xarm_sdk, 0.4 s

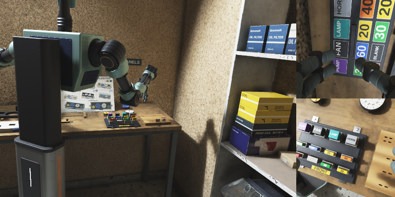R 608 -130 177, 9 42 -90, 85 -50 -15, 126, tips 0 -75 146, 12 74 147, -12 74 147. L 437 651 166, 9 10 -99, -76 -64 -13, 26, tips 0 22 146, 12 -21 146, -12 -21 147. Base. Camera -781 -740 561, 91 34 -24, 37 -93 7
right.set_servo_cartesian([608.2, -130.2, 177.4, -170.7, -24.1, 55.9])
right.set_gripper_position(850)
right.move_thumb(0.0, -74.9, 145.6)
right.move_index(11.5, 73.6, 146.7)
right.move_middle(-11.5, 73.6, 146.7)
left.set_servo_cartesian([436.7, 650.9, 166.4, -172.4, 1.1, -49.6])
left.set_gripper_position(172)
left.move_thumb(0.0, 21.9, 145.9)
left.move_index(11.5, -20.7, 146.5)
left.move_middle(-11.5, -20.7, 146.9)
base.move(0.0, 0.0, 0.0)

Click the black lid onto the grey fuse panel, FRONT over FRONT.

right.set_servo_cartesian([608.3, -130.1, 176.4, -170.7, -24.2, 55.9])
left.set_servo_cartesian([436.3, 649.0, 136.1, -176.6, 0.4, -49.9])
left.set_gripper_position(169)
left.move_thumb(0.0, 22.0, 145.9)
left.move_index(11.5, -20.7, 146.8)
left.move_middle(-11.5, -20.8, 146.8)
base.move(0.2, -0.2, 0.0)
